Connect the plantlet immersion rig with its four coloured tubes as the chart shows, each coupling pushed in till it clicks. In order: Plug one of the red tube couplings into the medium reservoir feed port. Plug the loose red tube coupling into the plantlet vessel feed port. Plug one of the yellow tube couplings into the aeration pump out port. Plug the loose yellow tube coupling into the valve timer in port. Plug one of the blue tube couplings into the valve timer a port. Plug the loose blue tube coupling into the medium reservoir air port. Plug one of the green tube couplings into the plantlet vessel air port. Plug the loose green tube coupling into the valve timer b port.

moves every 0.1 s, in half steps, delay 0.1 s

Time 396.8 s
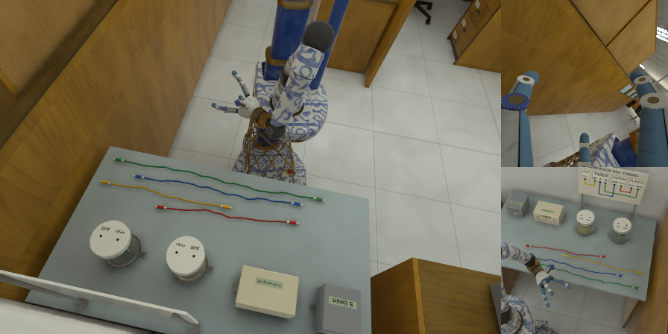C558 R496712465433507574571478566142t500418647i571541647m429541647e562637450

hold
R500498500t500506500i495497500m505497500
R500496500t500512500i490494500m510494500
Rt500511500i490494500m510494500
Rt500509499i491495499m509495499
Rt500506500i491495500m509495500
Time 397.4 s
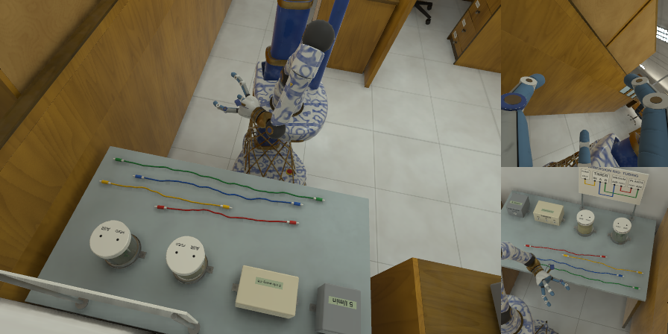C558 R496712465433507574571478566124t500430647i561535647m439535647e561636451

Rt500505500i490495500m510495500
Rt500506500i490494500m510494500
Rt500507500i490494500m510494500
R500496500t500508500i490494500m510494500
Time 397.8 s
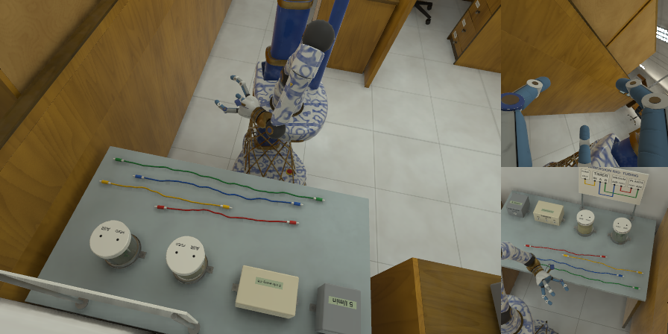C558 R496712465433507574571478566104t500436647i551529647m449530647e562636451

R500486500t500508500i490494500m510494500e500488500
R500472500t500508500i490494500m510494500e501472498
R500458500t500508500i490494500m510494500e499458502
R500446500t500509500i489494500m511494500e498452511
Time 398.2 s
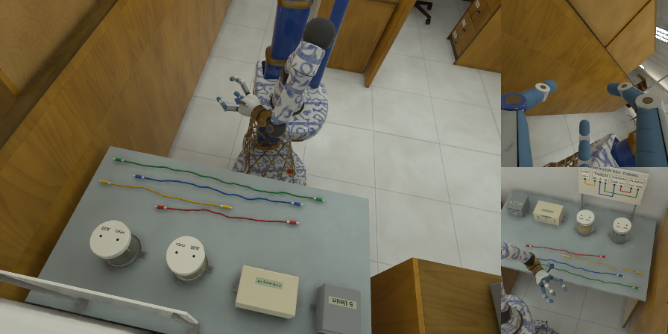C558 R496708465433507574571478567077t500447647i538522647m462522647e561631451

R499448502t500510500i489494500m511494500e499452509
R500456500t500512500i489494500m511494500e500456500
R500458500t500512500i489494500m511494500e501458498
R500456500t500512500i495497500m505497500e501458498
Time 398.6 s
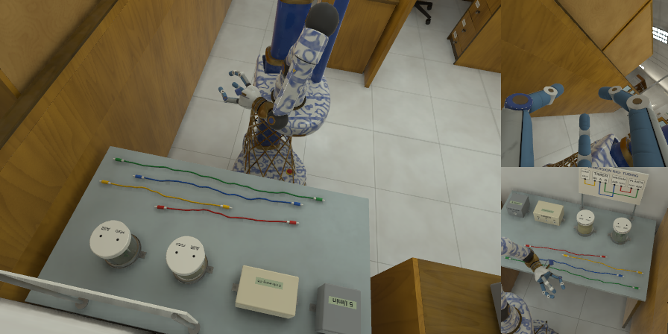C558 R496697464433507574571478567049t500460647i525515647m475515647e561621453

R500458500t500513500i495497500m505497500e499458497
R500468500t500513500i496498500m504498500e500464488
R500482500t500506498i490494496m510494496e501476487
Rt500501500i499499500m501499500
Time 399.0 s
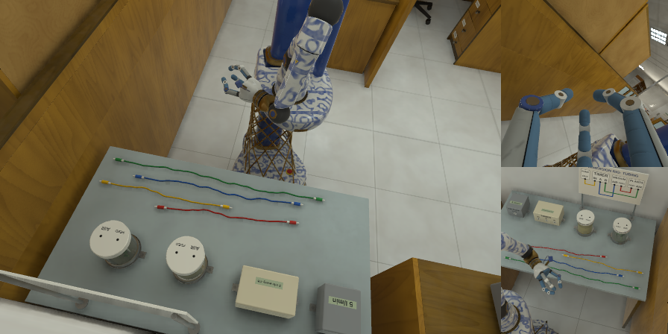C558 R496689465433507574571478566029t500476647i519511647m481511647e562614451

Rt500502499i498499499m502499499
Rt500517494i483490491m517490491
Rt500502501i502501501m498501501
Rt500498502i505503502m495503502
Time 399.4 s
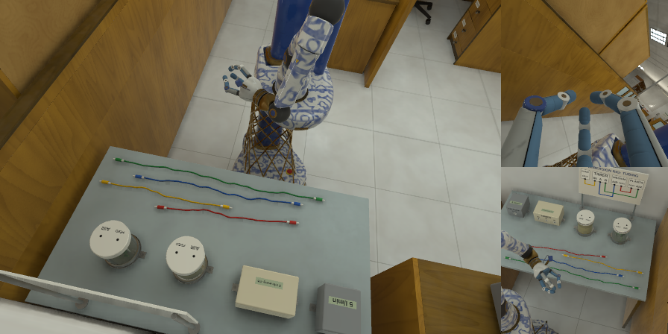C558 R496689465433507574571478566017t500480645i513508645m487508645e561614451

Rt500494503 B503495495
B510485483
B518472468
B524460456
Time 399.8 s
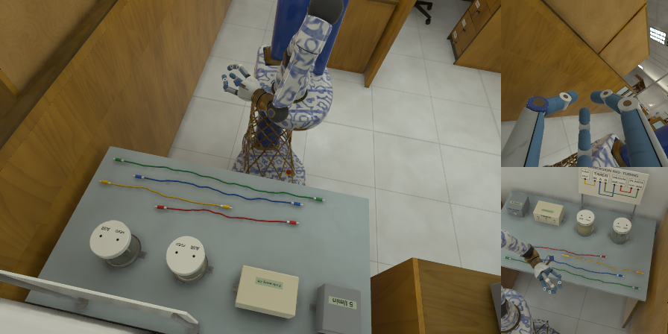C558 R493689465434507575573478565024t500480646i517510646m483510646e558614449

B527452448
B529450445
B527454449
B523461457
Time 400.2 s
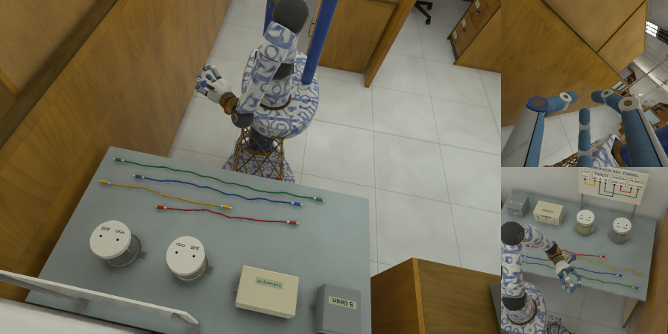C558 R469689462446507584581478554025t500480646i518510646m482510646e532614438

B517472468
B509486483
hold
hold
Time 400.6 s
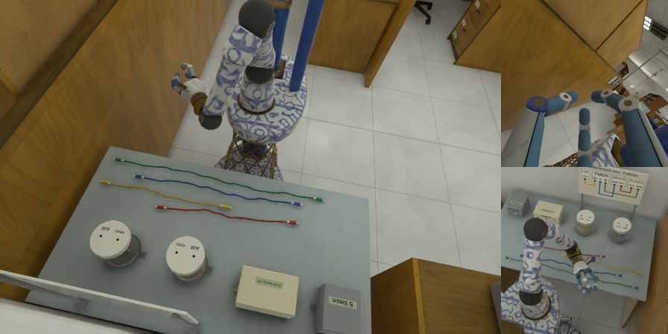C558 R453689463455507589586478546025t500480646i518510646m482510646e513614433

hold
hold
hold
hold
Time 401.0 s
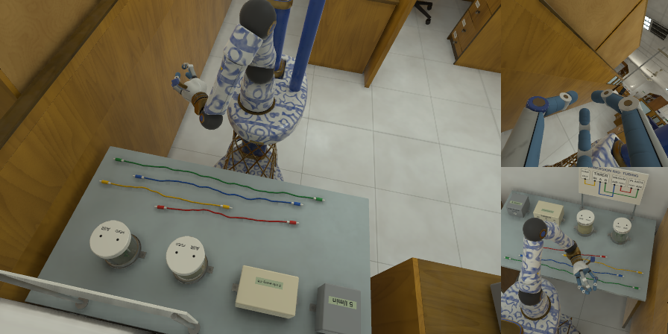C558 R454689463454507589586478546025t500480646i518510646m482510646e514614433

R500500500
R503504499496502502500
R512514495489506507500
R521528492479512516500
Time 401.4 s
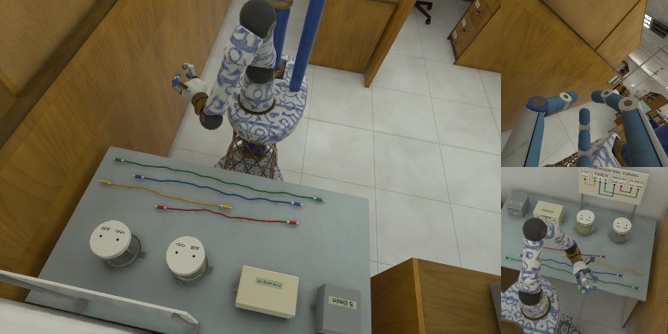C558 R454690463455508589587480546025t500480646i518510646m482510646e513614433

R531542483472520523500
R542554476464528530500
R556568468457536537500
R568580459452544546500e496516475
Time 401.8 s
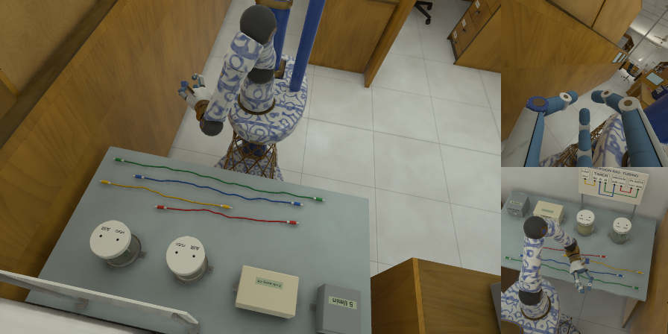C558 R462700459467521592594506533025t500480646i518510646m482510646e514616429

R580590443449556551500e493518473
R591596429449568554500e494522471
R603600412450578556500e498526468
R612602397455590557500e499526467
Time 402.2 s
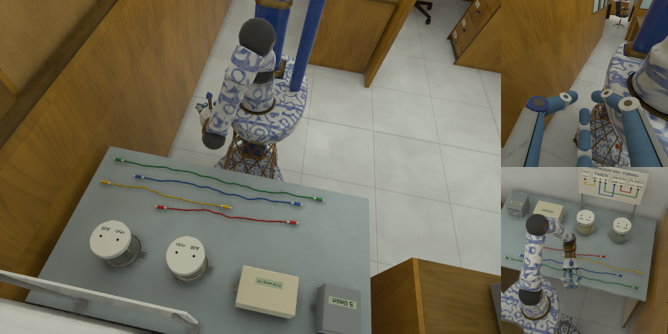C558 R484723444496548588584549477025t500480646i518510646m482510646e514622421

R620598380462600556500e497528466
R621590367469608552500e496530467
R622582354478616545500e498532468
R618570349487620537500e497532470
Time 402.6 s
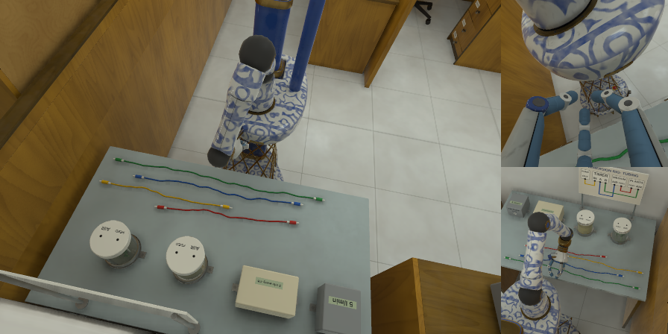C558 R510743417530570565520562424025t500480646i518510646m482510646e514629413

R613556346497622528500e496532472
R603544347505620519500e494530475
R589532355510612511500e494528478
R576522364514606504500e496526479
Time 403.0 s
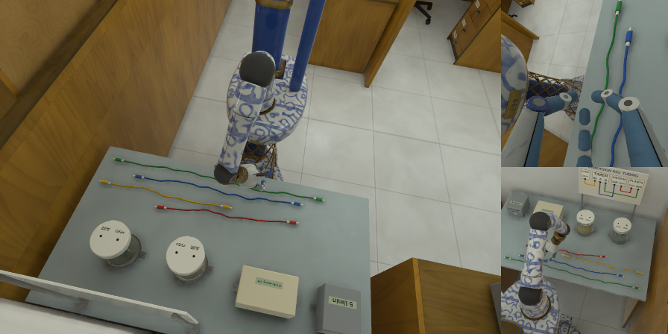C558 R533753385557576531449563441025t500480646i518510646m482510646e514637406

R565512378518596497500e497524482
R551506395518584492500
R538504413515568490500
R528502433512554491500
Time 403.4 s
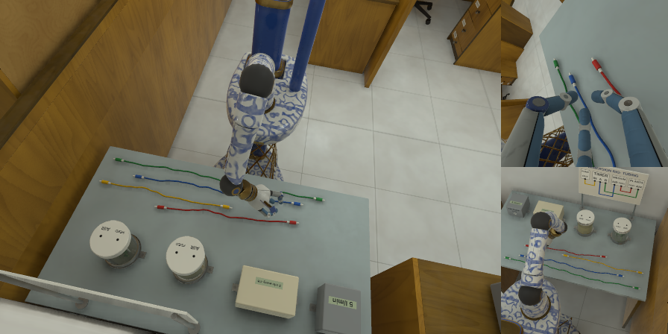C558 R544755364569572506429569485025t500480646i518510646m482510646e515641403

R519500453510538492500
R509498473505522496500
R502498489501510498500
R501498498
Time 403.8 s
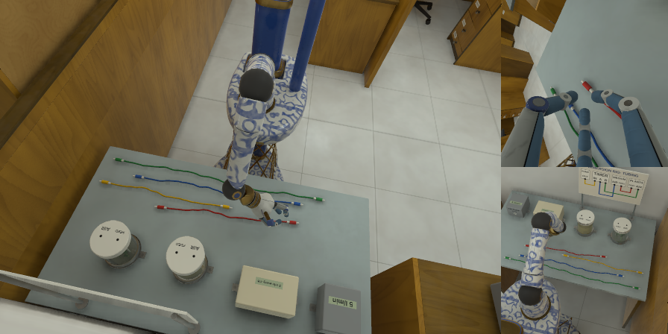C558 R547755355572570494431572506025t500480646i518510646m482510646e515643402

hold
hold
R511512502
R523528504
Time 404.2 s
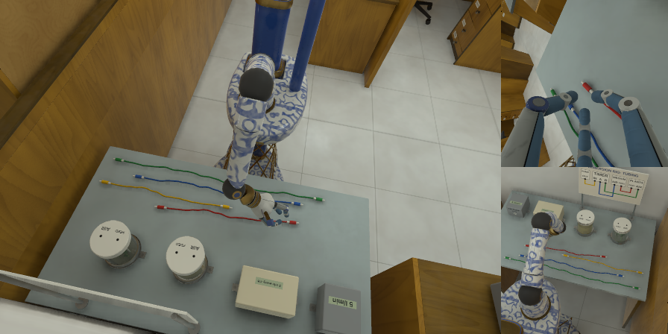C558 R548756355572569493431572506025t500480646i518510646m482510646e515643402

R538546506499502497500
R546554509499504497500
R542548508
R532536505
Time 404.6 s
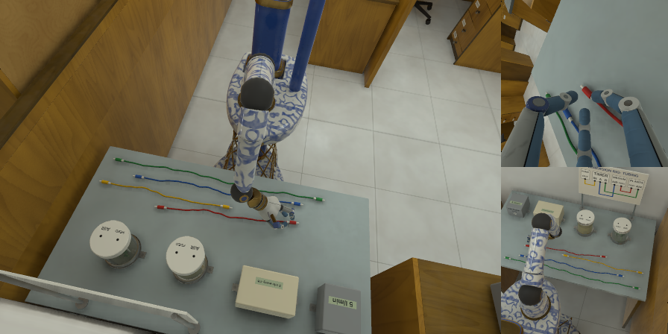C558 R556766356572569492432573507025t500480646i518510646m482510646e516650398

R515526502
R504518500
R500516500
R500516500
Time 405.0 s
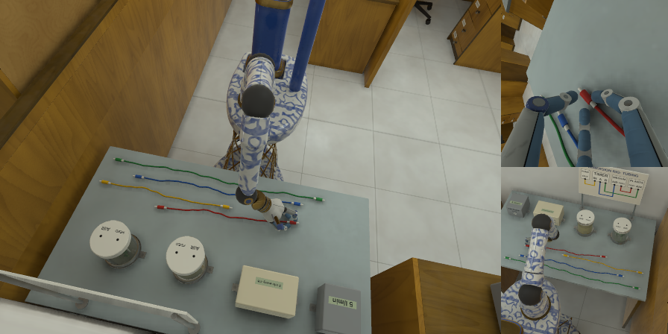C558 R559770357572569492432573507025t500480646i518510646m482510646e516653396

R498514499
R497512501
hold
hold
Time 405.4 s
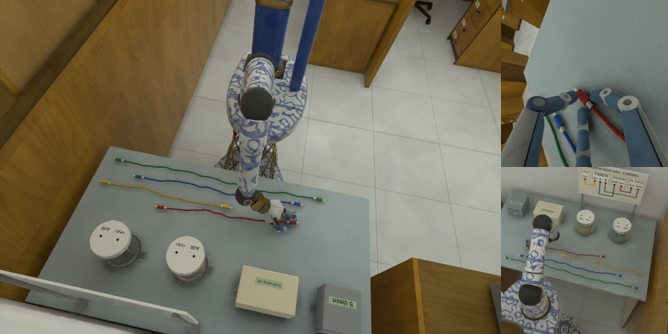C558 R558772357572568492432573508022t500480646i518507646m483506645e516655395

Ri500505501m499506502
hold
Rt500499500i489497501m511498501
Ri480493494m520493494
R503506499
Ri489498496m511499496
Ri490501497m510501497
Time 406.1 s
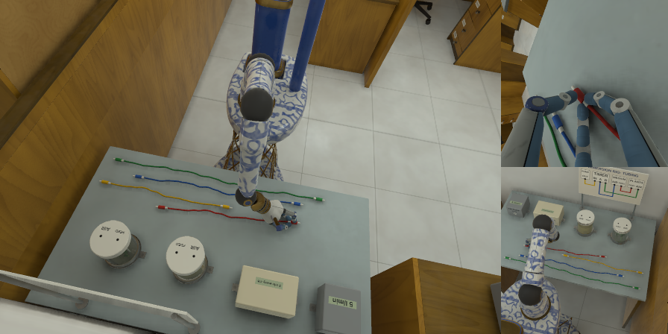C558 R558773357572569492432573508011t500479646i510502645m491501645e516655395

hold
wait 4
R500494500
R500486500
R494470499
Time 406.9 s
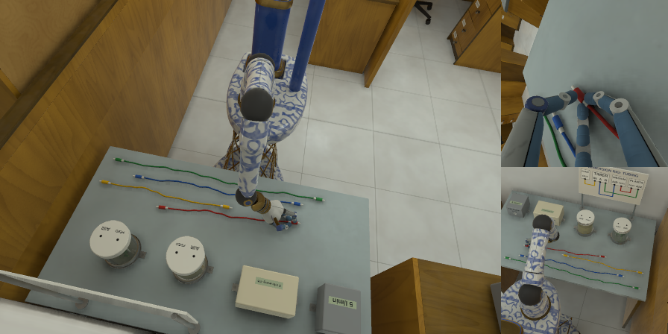C558 R558772357572569492432573508011t500479646i510504647m491503646e516654396

R488460497
R486458496
R489466496
R493480496
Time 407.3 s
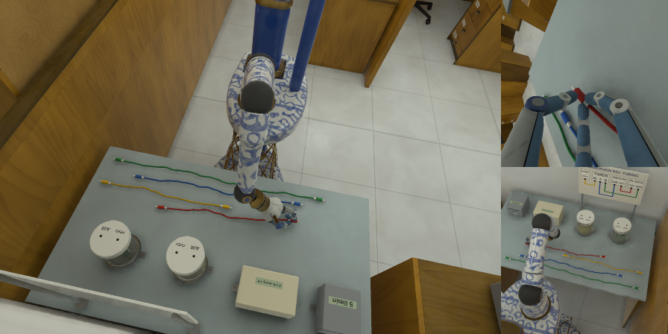C558 R556765356572569492432573507011t500479646i510504647m491503646e516649398

hold
hold
hold
R494494499499498502500
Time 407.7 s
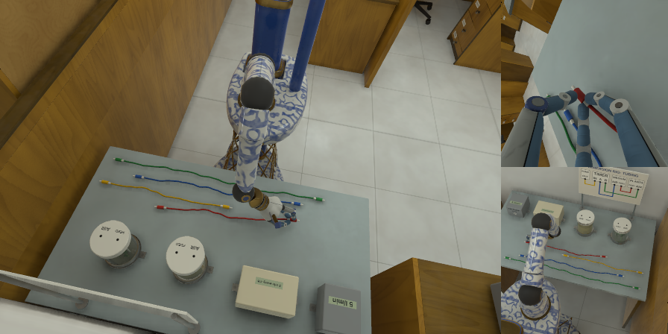C558 R556763355572569492432573507011t500479646i510504647m491503646e516648399

R484490495496496507500
R473482491492492514500
R462476486489488519500
R450468482486484524500
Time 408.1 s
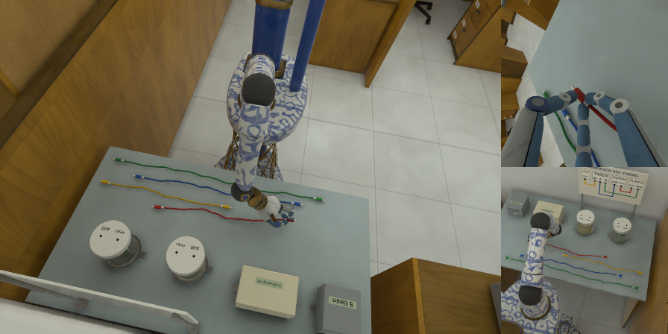C558 R551760354568573492427568502011t500479646i510504647m491503646e516645400

R442464480484482528500
R442462480483480529500
R441462481484480530500
R442460480484482530500
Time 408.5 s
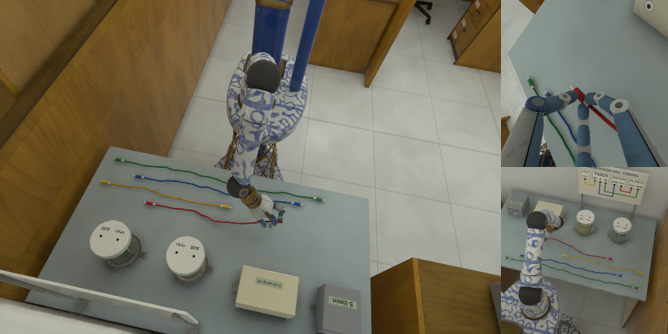C558 R537753349552585490415549481011t500479646i510504647m491503646e520637406

R441458479483482529500
R440458480483480529500
R441460481484480530500
R441458481483482532500
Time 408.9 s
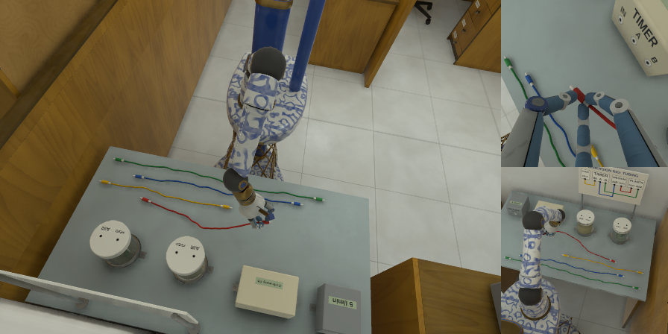C558 R526745345537592486411530466011t500479646i510504647m491503646e521632410

R441458481483482529500
R441458481483482529500e516480521
R440460480484482530500
R442462480483480532500
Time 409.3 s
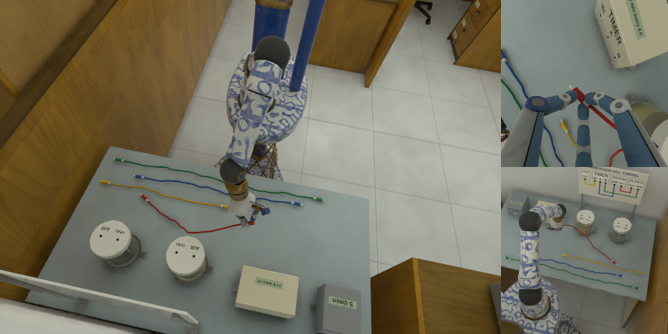C558 R511736340517596477413503450011t500479646i510504647m491503646e525626415

R440462480482480531500
R440464483483482529500
R440466483483482529500
R440470480483482532500
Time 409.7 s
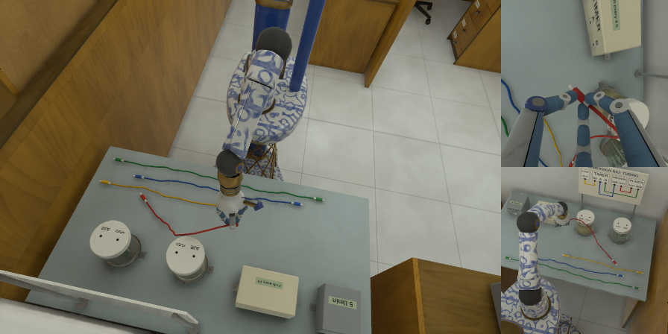C558 R500729337503594467422482440011t500479646i510504647m491503646e524623418

R440472480484482530500
R441474481483482529500
R440478483482480531500
R440482483482480531500
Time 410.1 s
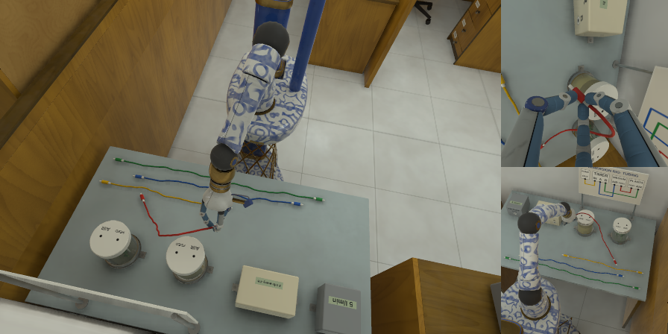C558 R485723332487588453440456434011t500479646i510504647m491503646e521621421

R439484482483482529500
R439488482483482529500
R440492480483482529500
R443496475484484528500
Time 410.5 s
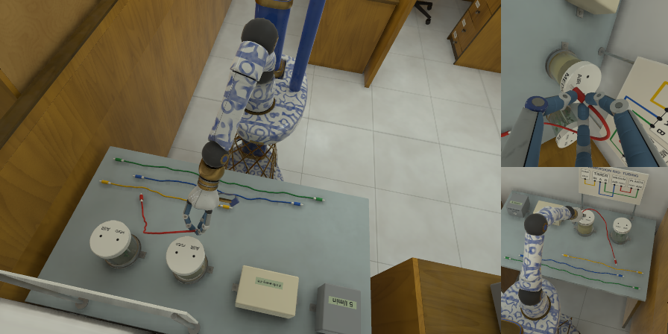C558 R474721328478578442458439433011t500479646i510504647m491503646e515621422

R444502469486486524500
R454506463490488517500
R466508463494492510500
R477508468497496505500
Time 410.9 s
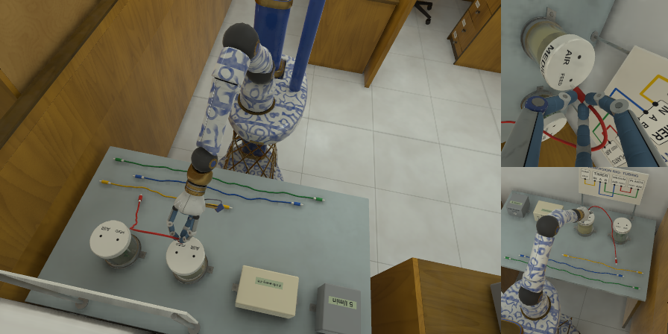C558 R463721320473569433474428436011t500479646i510504647m491503646e503624421

R488508477
R495504488
hold
hold
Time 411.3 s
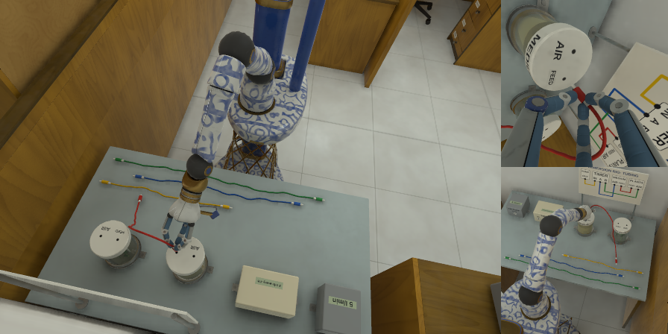C558 R461722316473568432475427436011t500479646i510504647m490503647e501628418

R500500500499500502500
hold
hold
hold
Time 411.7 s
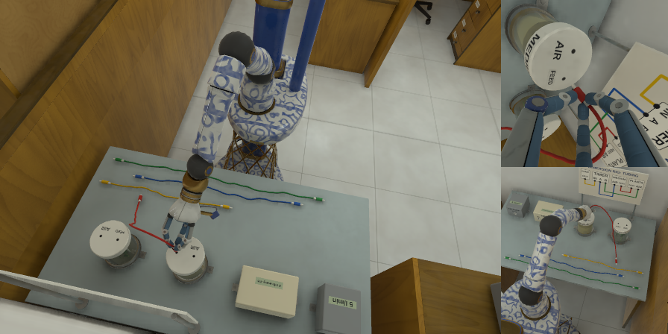C558 R461722316472568432476427436011t500479646i510504647m490503647e501628418

hold
hold
R500504500
R502510501501500503500
R501516503502500508500
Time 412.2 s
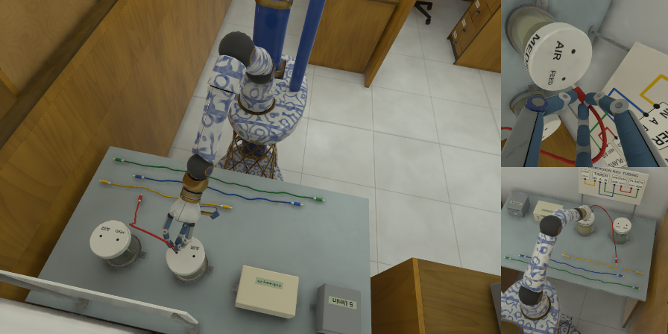C558 R461723316472568432476427437011t500479646i510504647m490503647e501628418

R501518503502500508500
R501516503502502508500
R500512504501502505500
R501510503
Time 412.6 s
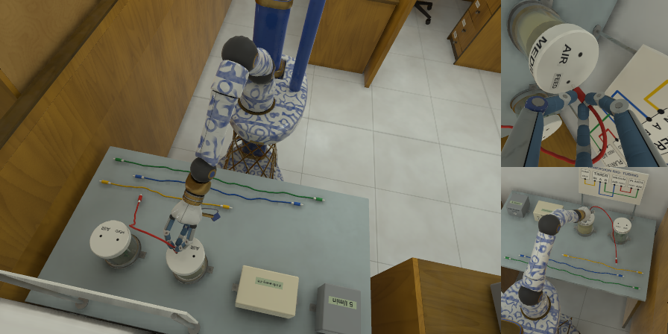C558 R461726317469567433479426436011t500479646i510504647m490503647e503629415

R497512501
R497512498
R497510498
R498510499
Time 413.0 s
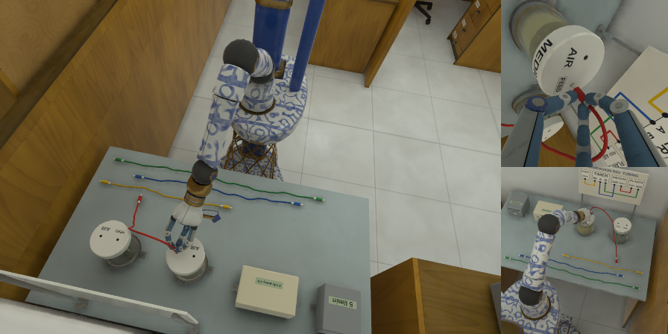C558 R461729317467567433480426435011t500479646i510504647m490503647e504631414

R501514503
R502518504
R504518505
R503516502
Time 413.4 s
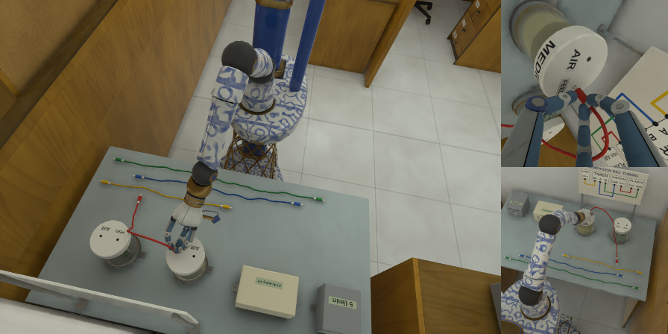C558 R460730317467567433480426436013t500479646i509507647m490506647e502632413

hold
hold
hold
hold
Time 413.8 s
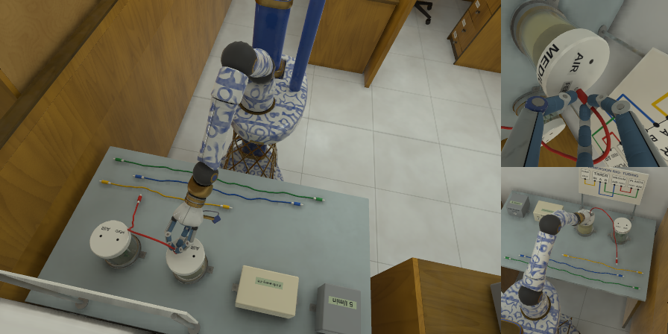C558 R461731317467566433480426436014t500479646i509509647m490507647e502632413

hold
R502510501
R503512502503500499500
R502512501512500495500
R501510498524500491500
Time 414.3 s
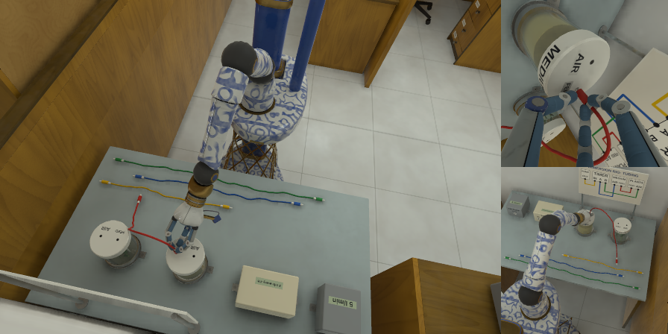C558 R461731318467568435480427434015t500479646i509510647m490508647e504632413

R502508497530502488500
R503506495530502488500
R503506495530502488500
R502508497528502489500
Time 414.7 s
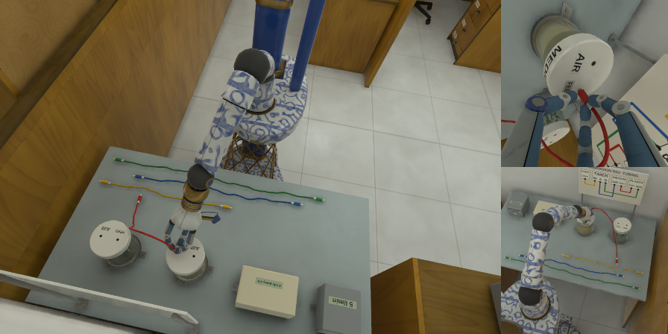C558 R461731317472580448475441423015t500479646i509510647m490508647e511634409

R503514499518502492500
R502520501
R502526504
R502530504
